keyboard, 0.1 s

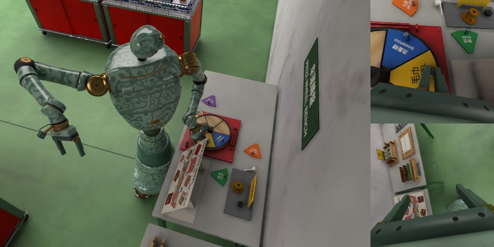R -478 996 555, 21 84 -50, -89 37 26, 110. L 169 1428 879, 56 76 -33, -52 1 -85, 11. Base. Camera 1501, 2 81 59, 100 -2 0

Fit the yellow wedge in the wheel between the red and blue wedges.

L> f1 x11
